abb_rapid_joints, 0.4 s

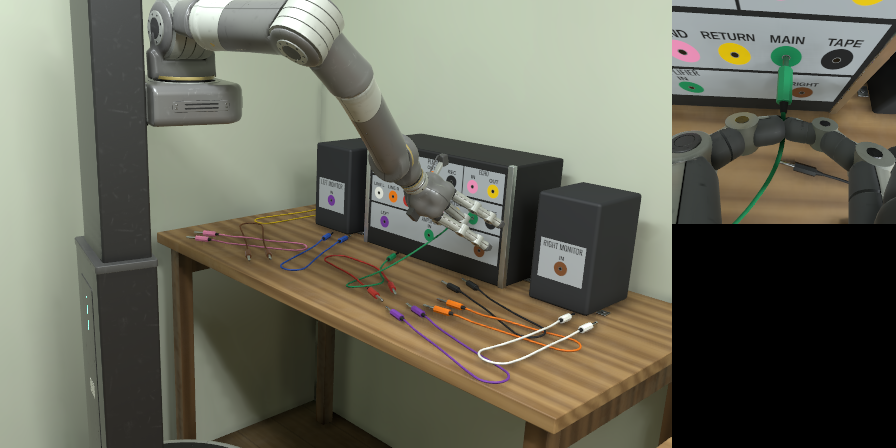R joints 80 85 49 111 2 -18 9, 633 -203 145, 75 17 -65, 22 -98 0, 0, tips 0 -10 158, 30 115 165, 0 8 161, -30 115 164. Torso joints 985. Camera -419 -1528 599, 47 84 -27, 88 -48 3
MoveAbsJ [80.2,84.5,49.2,111.1,1.7,-17.9,9.5], vmax, fine, tool0;
g_MoveTo 0.0;
Set_thumb [0.0,-10.5,158.2];
Set_index [30.3,114.9,165.0];
Set_middle [0.0,7.6,160.5];
Set_ring [-30.3,115.4,164.0];
Set_torso [984.6];

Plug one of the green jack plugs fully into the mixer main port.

MoveAbsJ [76.8,84.4,49.5,108.5,3.3,-17.7,10.2], vmax, fine, tool0;
Set_thumb [0.0,9.3,143.7];
Set_index [30.3,103.8,172.4];
Set_middle [0.0,-23.5,135.0];
Set_ring [-30.3,102.4,172.5];
